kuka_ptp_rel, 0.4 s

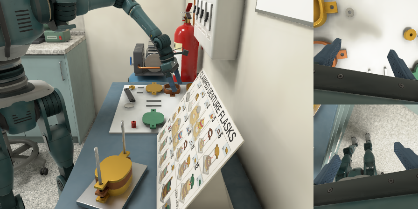R joints 119 47 -94 114 -65 97 -112, 378 -176 1226, 0 0 -100, 0 -100 0, 110. L joints 70 109 -108 100 -102 33 31, 267 626 924, 32 17 -93, 53 -85 2, 96. Torso joints 503. Base. Camera 1038 -150 1347, -69 58 -43, 65 76 0

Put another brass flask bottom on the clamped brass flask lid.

R: PTP_REL {A1 0.04, A2 -0.04, A3 0.04, A4 -0.08, A5 0.06, A6 0.07, A7 -0.02}
L: PTP_REL {A1 0.15, A2 -2.13, A3 -5.53, A4 -16.96, A5 16.80, A6 -7.06, A7 -9.93}
